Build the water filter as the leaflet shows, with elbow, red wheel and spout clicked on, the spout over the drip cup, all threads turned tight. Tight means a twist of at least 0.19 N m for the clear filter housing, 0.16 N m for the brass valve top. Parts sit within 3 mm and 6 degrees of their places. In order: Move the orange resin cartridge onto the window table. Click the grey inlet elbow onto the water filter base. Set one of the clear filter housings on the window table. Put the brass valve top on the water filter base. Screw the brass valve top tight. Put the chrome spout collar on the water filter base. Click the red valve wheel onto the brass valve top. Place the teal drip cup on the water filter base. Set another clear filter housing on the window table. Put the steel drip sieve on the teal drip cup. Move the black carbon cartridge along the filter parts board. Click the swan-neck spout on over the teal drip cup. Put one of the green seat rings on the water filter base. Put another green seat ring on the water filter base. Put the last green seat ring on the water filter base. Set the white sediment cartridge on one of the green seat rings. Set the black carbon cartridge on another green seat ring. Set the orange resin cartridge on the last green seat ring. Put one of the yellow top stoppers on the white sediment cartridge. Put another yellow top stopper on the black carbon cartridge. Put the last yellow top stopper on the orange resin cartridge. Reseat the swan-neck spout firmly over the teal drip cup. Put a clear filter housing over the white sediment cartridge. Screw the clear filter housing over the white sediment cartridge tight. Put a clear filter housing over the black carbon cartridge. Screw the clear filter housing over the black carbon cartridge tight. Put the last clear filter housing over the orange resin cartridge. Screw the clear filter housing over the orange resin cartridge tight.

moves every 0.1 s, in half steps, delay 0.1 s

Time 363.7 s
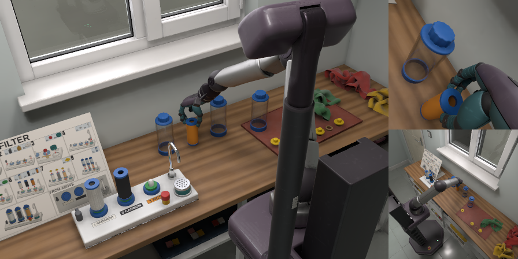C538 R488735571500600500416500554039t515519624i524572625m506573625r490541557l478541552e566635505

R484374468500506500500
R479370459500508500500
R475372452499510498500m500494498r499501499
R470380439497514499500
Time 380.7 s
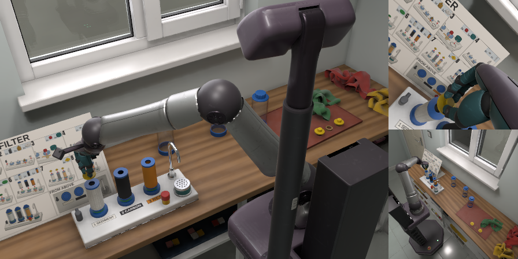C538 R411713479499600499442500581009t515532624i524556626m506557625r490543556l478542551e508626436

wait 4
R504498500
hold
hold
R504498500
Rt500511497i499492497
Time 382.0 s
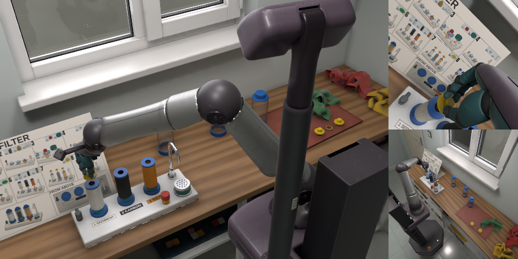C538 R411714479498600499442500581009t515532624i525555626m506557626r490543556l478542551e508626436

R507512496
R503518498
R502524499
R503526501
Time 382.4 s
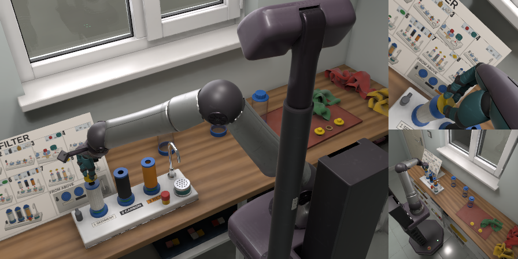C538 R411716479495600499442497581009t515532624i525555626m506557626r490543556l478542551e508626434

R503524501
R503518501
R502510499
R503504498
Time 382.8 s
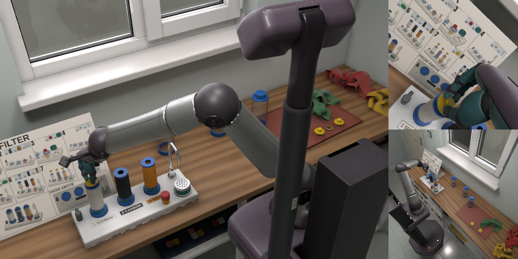C538 R411720479495600499442497581009t515532624i525555626m506557626r490543556l478542551e507627434

Rt502512497
hold
hold
Rt501506498i499497499m500497499
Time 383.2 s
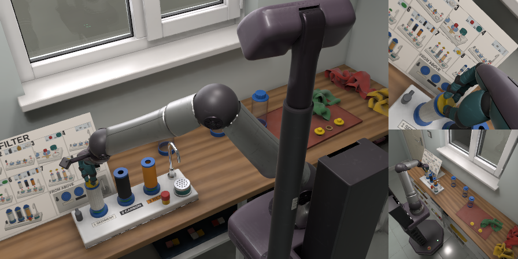C538 R411721479495600499442497581009t515532624i525555626m506557626r490543556l478542551e507627434

R502496499t499500500i500499500m500499500
Rt500498500i500502500m500502500
Rt500496500i500504500m500504500
Rt500491499i501513499m500511499r500499502l500499501
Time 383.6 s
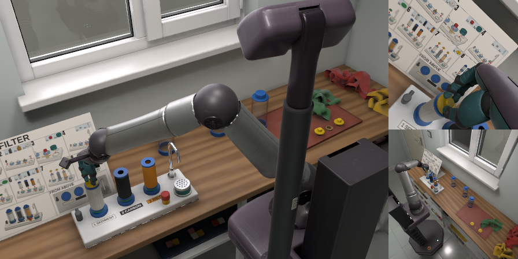C538 R411721479495600499442497581012t515530625i525556626m506559626r490543556l478542551e507627434

Ri499513499m500510499r500496503l500500503
Rt500497500i499509500m500507500r500499505l500499503
Rt500501500i499502500m500502500r500499504l501498506
R505488502t500501500i500501500m500501500r499501505
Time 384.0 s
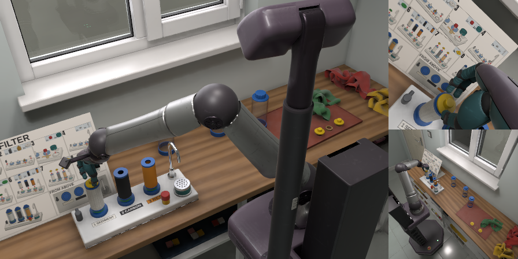C538 R411720479495600499442497581031t515523624i524569625m506569625r490541560l478541554e507627434

R507470505r500499505l500500503
R518452515i500501500l500500502
R532442528r500500502
R553446546r500500501
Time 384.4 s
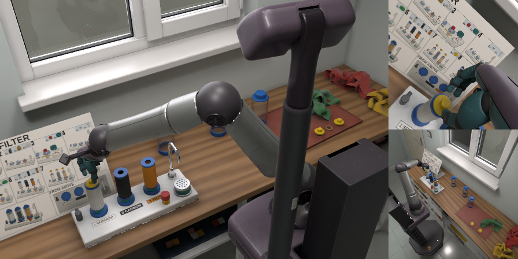C538 R412717480495600499442497581030t515524624i524570625m506569625r490540565l478540558e509626435

R573460565
R589474581l501500501
R600484588
R605488590499500498500
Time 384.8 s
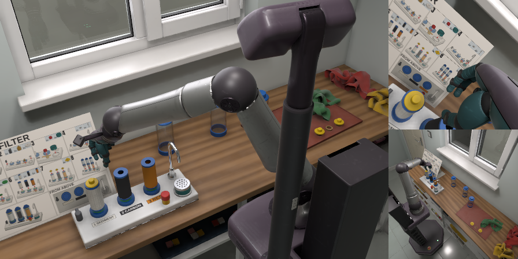C538 R423709490495600499442497581030t515524624i524570625m506569625r490540566l478539559e518619439

R608490586
R608490586
R609490584
R609490581
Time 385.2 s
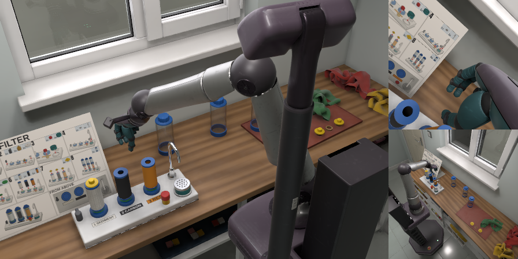C538 R440708505495600499442498581030t515524624i524570625m506569625r490540566l479539560e529614446

R613492579
R614496576
R614498576501500497500
R613504572
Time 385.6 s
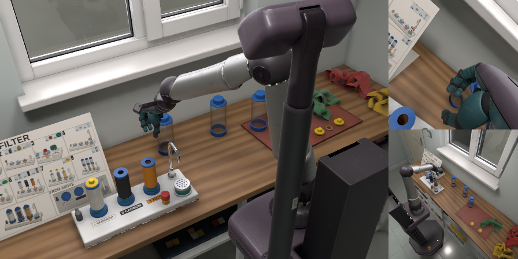C538 R459707519495600499442498581030t515524624i524570625m506569625r490540566l479539560e539611450

R612508570
R616516568
R618518567
R618522564
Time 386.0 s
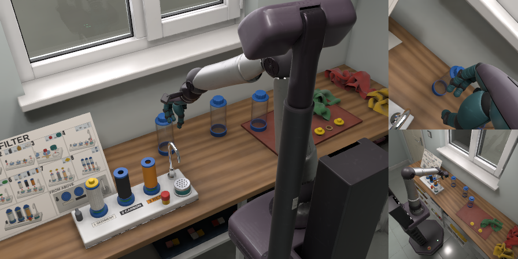C538 R478708532496600499441499581030t515524624i524570625m506569625r490540566l479539560e546610454

R619522562
R620524559
R619524557
R620524554501500497500
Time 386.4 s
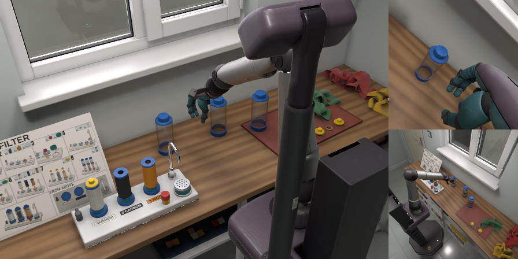C538 R498712543496600499442499581030t515524624i524570625m506569625r490540566l479539560e552610459

R622522553
R622522551
R624522550
R625522547
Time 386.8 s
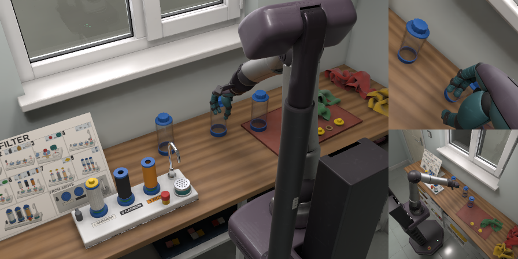C538 R518716553498600499442499581030t515524624i524570625m506569625r490540566l479539560e557611465

R626524544e531514542
R626524542e532516544
R625524540e536518544
R627522539501500497500
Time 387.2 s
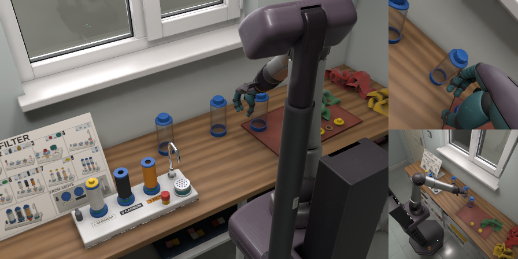C538 R542721562498600499442499581030t515524624i524570625m506569625r490540566l479539560e564615475

R630524535
R629524533
R629524531
R630524528
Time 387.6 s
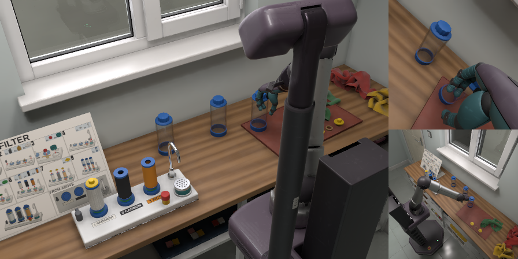C538 R561725568499600499442500581030t515524624i524570625m506569625r490540566l479539560e570618481

R632524527
R633526524
R632528523
R630528519501500497500
